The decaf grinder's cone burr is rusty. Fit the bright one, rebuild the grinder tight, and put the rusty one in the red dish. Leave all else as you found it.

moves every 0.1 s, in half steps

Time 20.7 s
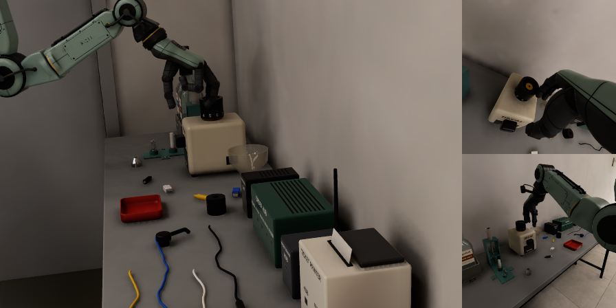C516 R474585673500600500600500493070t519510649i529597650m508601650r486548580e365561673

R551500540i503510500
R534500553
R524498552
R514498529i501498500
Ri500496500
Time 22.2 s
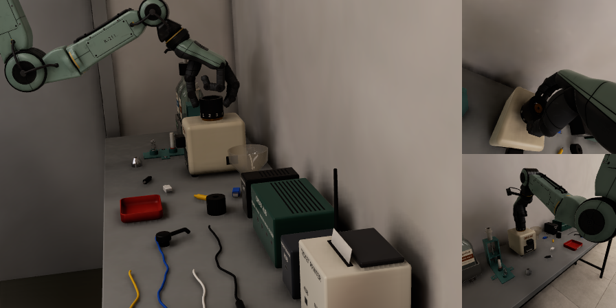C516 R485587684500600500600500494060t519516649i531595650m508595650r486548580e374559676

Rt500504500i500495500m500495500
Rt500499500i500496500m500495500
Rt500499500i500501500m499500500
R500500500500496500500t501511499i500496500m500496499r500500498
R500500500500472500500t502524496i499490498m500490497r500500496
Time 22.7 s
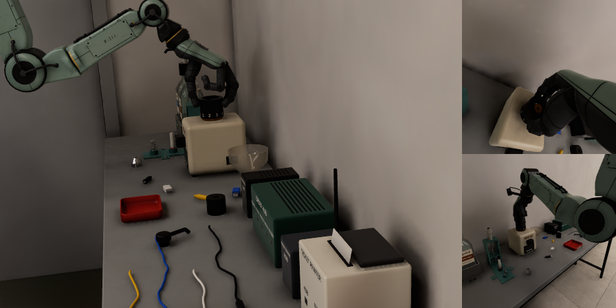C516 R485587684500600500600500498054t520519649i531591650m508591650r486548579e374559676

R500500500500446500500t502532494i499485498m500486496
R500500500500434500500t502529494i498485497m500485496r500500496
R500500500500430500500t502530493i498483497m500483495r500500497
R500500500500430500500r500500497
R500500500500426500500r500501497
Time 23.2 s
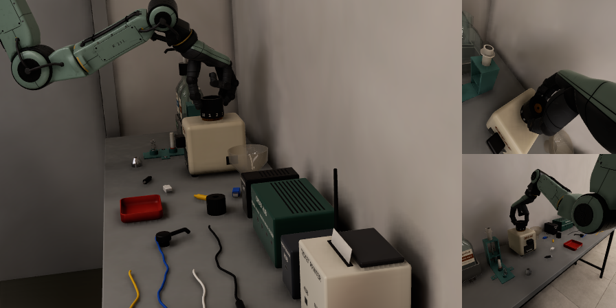C516 R485587684500600499585500552051t519520648i531590650m508590649r486548574e381557671

R500500500502422502500m499484496r500501497
R500500500502418502500
R500500500500416500500r500501497
R500496500500440500500
R500492500500476502500
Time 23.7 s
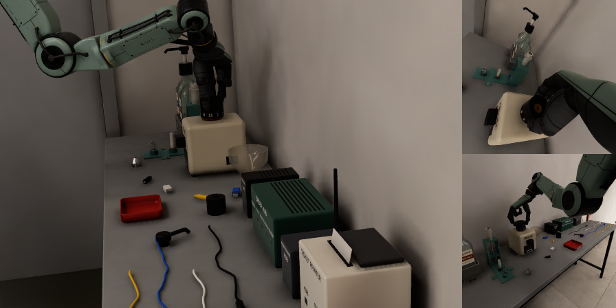C516 R485587684501600500531499595050t519520648i531590650m507590650r486550569e398550666

R500492502t503531493r500501498
hold
R498498500500500500500
R500498500
R500498500
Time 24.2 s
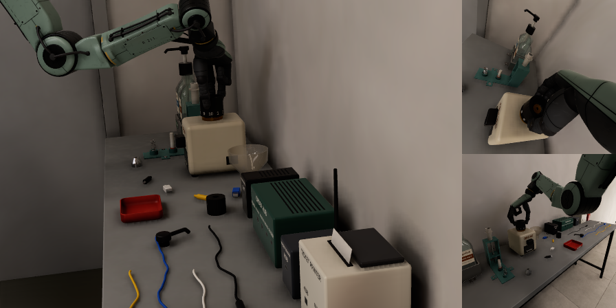C516 R485586684500600500529500596050t519521649i531590650m507590650r486551567e399549666

R500478500
R500452500
R497434488500506500500
R494430471500512500500
R488462441500530500500
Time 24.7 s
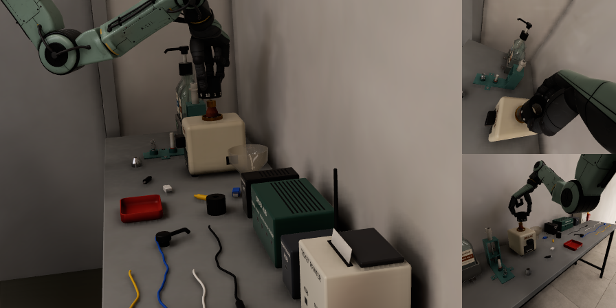C516 R485574681501600500533500594050t519521649i531590650m507590650r486551567e401548665

R480512410500550502500
R477558402500552502500
R480584410498544500500
R482602422498532500500
R483608435498522500500
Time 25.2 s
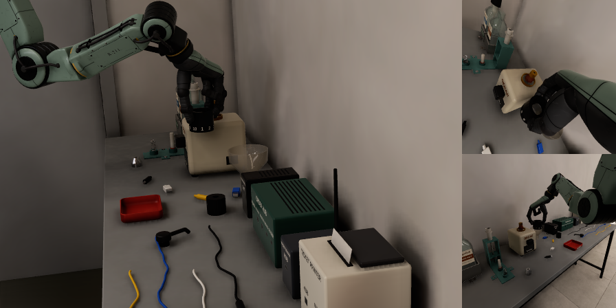C516 R479592656500600500569500572050t519521649i531590650m507590650r486551567e386555661

R484610441498514500500
R484608445498510500500
R487594459498508498500
R492578473
R495558488498502500500
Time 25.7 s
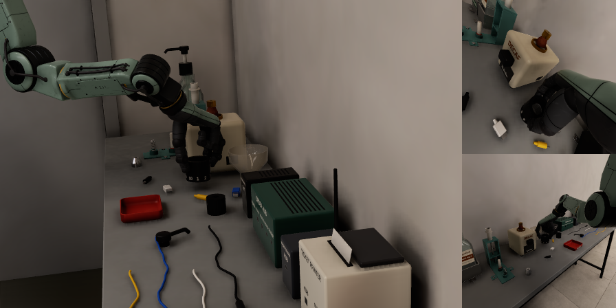C516 R476617644500600500575500567050t519521649i531590650m507590650r486551567e380556659

R498542496
R500524500
R500508500500500498500
hold
Rt502530493m501484495r500501500
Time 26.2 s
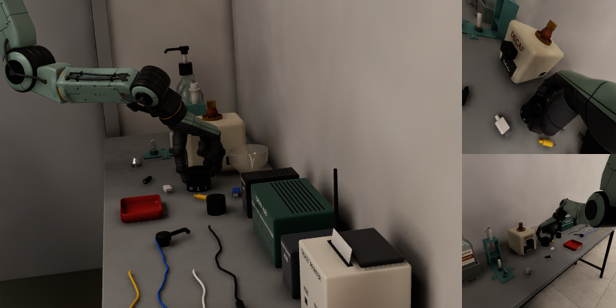C516 R476622644500600500575500566050t519520649i531590650m507590650r486551567e380556659

Rt501527494i498485497m501486496
Rt500513498i499493499m500494498
Rt501500500i500501500m499500500r500499500
Rt501500500m499501500
Rt501500500i500501500
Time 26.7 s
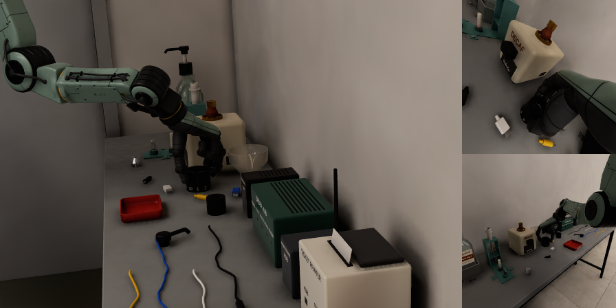C516 R476622644500600500575500566054t520518649i531591650m507591650r486551567e380556659

R500498500i500501500m500501500
R500496500t500499500i500502500m500502500
R500480500t500496500i500506500m500506500r500499502
R500458500t500494500i500507500m501508500r500499506
R500448500m501506500r500497508
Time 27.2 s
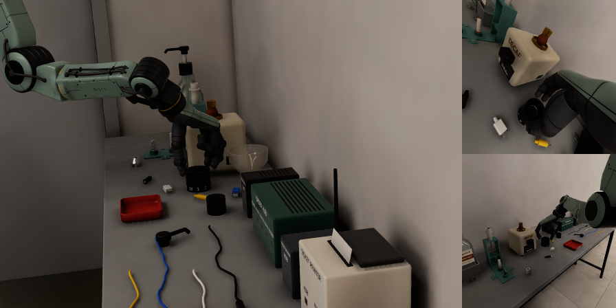C516 R476615644500600500575500566065t520513649i531597650m507598650r486550571e380556659

R500448502t500499500m501502500r500498508
R500462500r500499506
Rr500500504
R500498500
hold
Rr500500501
Rt500499500i499502500m500498499
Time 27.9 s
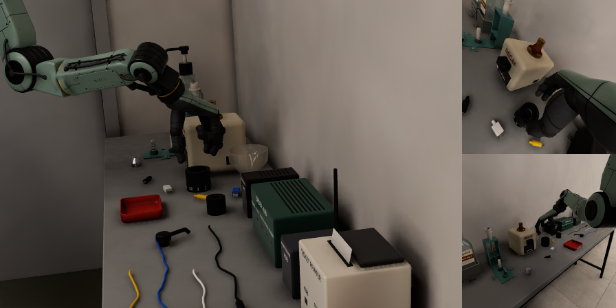C516 R476609644500600500575500566066t520513649i531599650m508599650r486548579e380556659

Rt500492501i496510501m499481491
Rt500483501i494519501m498465473
Rt500478499i492518500m499459455
Rt500481498i493516497m501473455
Ri494508497
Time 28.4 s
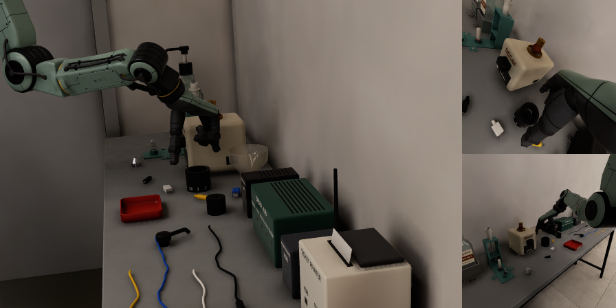C516 R476609644500600500575500566080t519489648i522622650m507553601r486548580e380556659

Rm501497488
Rm501499493
Rm500500494
hold
hold
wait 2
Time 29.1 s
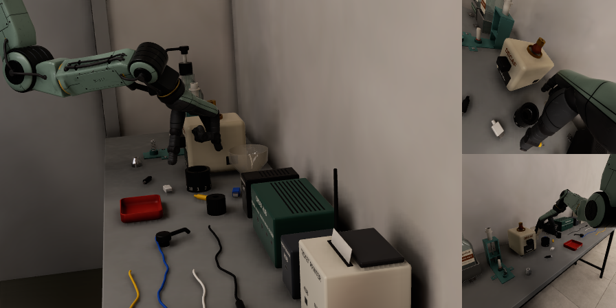C516 R476609644500600500575500566083t520487647i519625648m508552589r486548580e380556659

hold
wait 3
R505484520500514494500t500508501i500491502
R511468545501528486500t500511501i500487502
R515452571504542478500t500513501i500485501
R518442588508550473500t500512500i500488500
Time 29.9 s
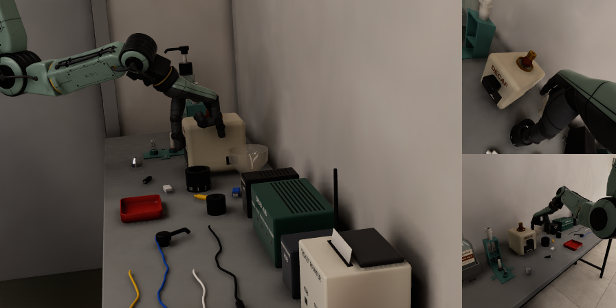C516 R479601655512599501588489546063t520499649i519610650m508552589r486548580e371560666

R518440590510548471500t500511500i500489500
R518442584510542469500t500510499i500490494
R515452569512540477500t500510495i501489489
R508470549513538491500t501511487i502490483
R508480535514540501500t505512484i502491486
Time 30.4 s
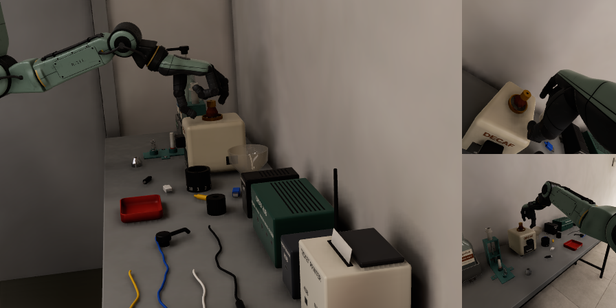C516 R484589674529596502595471506036t520517641i521592636m508552589r486548580e355562674

R506484525514542507500t503508485i502491492
R505488516511544513500t502508491i501496497
R503492510511546517500i501497499
R503492510511552519500t500503499i500497500
R503490514509558519500i500497500
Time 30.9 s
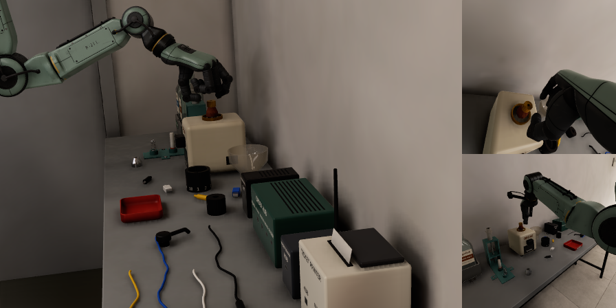C516 R484586678517599502590485460023t522526629i523584631m508552589r486548580e362561675

R503488518507560521500t500501500
R505488520505560520500t500502500
R505488518503554518500t500503499i500497499m500500499r500500499
R503490516501546514500t500501500i500500499m500500501r500501500
R503494512499534510500t500501500i500499500m500500501
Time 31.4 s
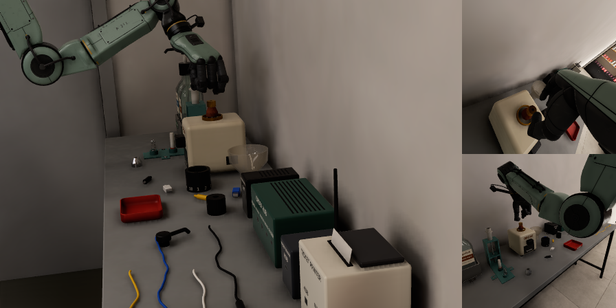C516 R484583682503600500561498421020t522528628i523582630m508552589r486548579e381557682

R501496508499522508500t500501500i500501500m500500501r500500501
R500498504500510506500t500501500
Ri500501500
hold
R500500500502500500500
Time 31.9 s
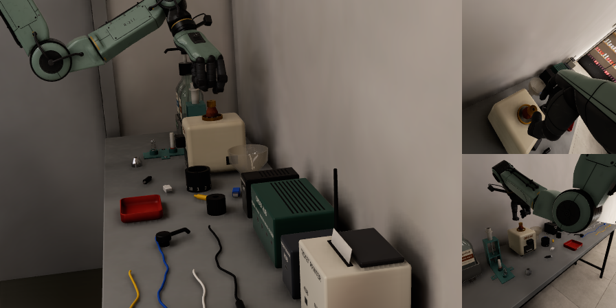C516 R484583683500600500555500417019t522529628i523583630m508552590r486548580e386555684

hold
hold
R500516500
R500534500
R500538500
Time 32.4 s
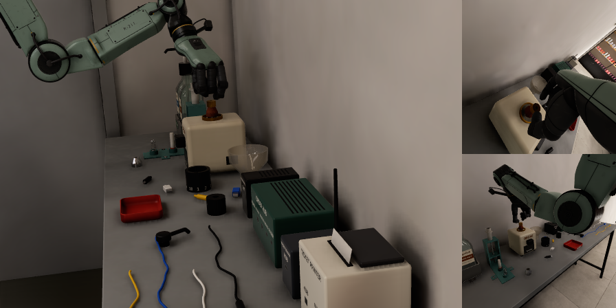C516 R484587683500600500555500416019t522529628i523583630m508552590r486548580e385555684

R500532500
R500518500
hold
R500500500
hold
Rt500501500i500499500
Rt500505500i501495500
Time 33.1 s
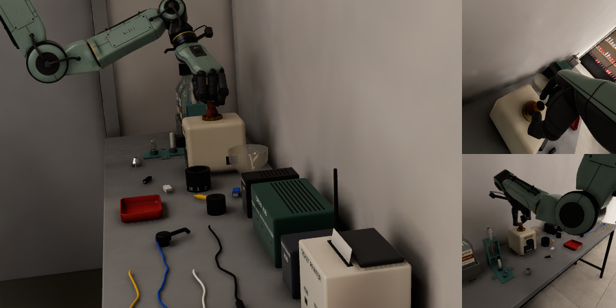C516 R485591683500600500555500416019t523530628i523583630m508552590r486548580e384556684

hold
Ri501495500
Ri500496500
Rt500501500i500496500
Rt500502500i500496500
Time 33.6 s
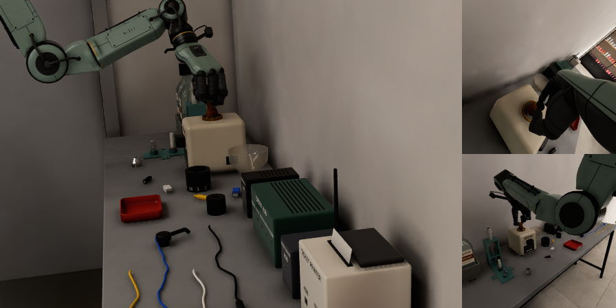C516 R485591683500600500555500416011t523535629i524576630m508552590r486548580e384556684

Rt500503500i501495500
Rt500504500
Rt500501500i500501500
Rt501506497i501493497m500500498r500500498
Rt501514493i502486492m500499496r500500496
R500500500500498500500t502520489i504480488
R500500500500488500500t502519491m500500496r500500496
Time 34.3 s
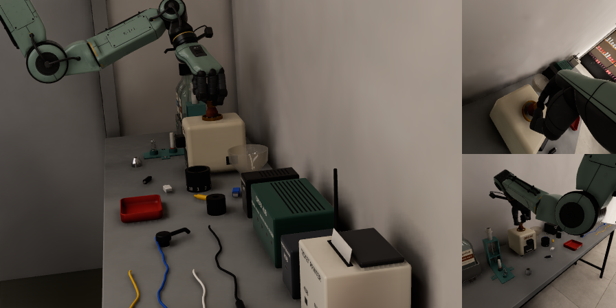C516 R485591683500600500555500417005t523538628i524573630m508552587r486548577e384556684

R500500500500472500500t502520490i504479488m500500496r500500497
R500500500500450500500r500500497
R502500500500434500500m500500496r500501497
R502500500500430500500m501500496r500501497
R502500500500430500500
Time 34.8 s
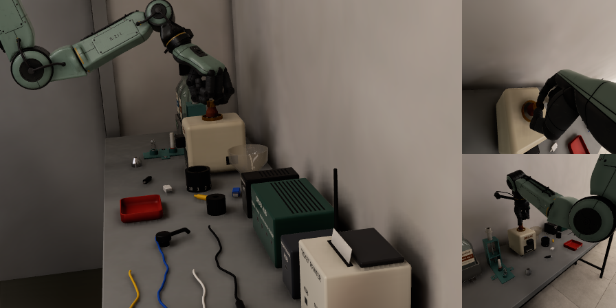C516 R485591683500600500584500446005t523538628i526573630m508552581r486549573e376559679

R502500502500432500500m500500496r500501497
R502500502500434500500
R502500502502436500500
R502500502502444500500m500502499r500501498
R502500502500466500500
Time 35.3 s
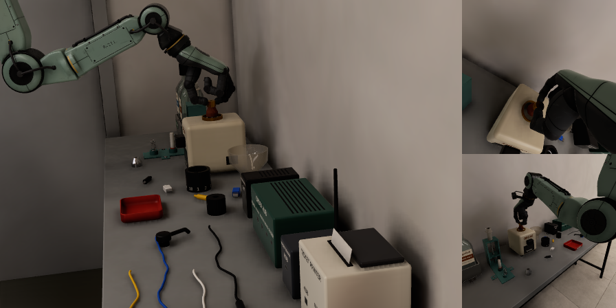C516 R485590683500600500599500511005t523538628i526573631m508552577r486550569e374559674

R500500502
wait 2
Rt502515493i501485492
R500498502t501504498i500495498
Rt500499500i500501500
hold
